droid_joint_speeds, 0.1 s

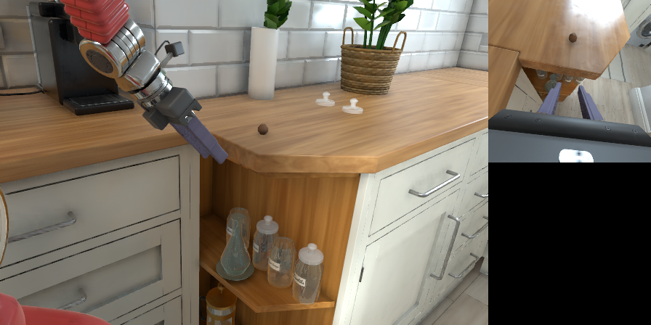R joints 1 13 129 -72 33 -76, 530 -148 387, 38 -53 -76, -71 -69 12, 43. Camera -159 -257 658, 92 6 -38, 9 -100 5

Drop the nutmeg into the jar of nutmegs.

[0.15, -0.16, -0.27, 0.88, 0.03, -1.07, 0.66]
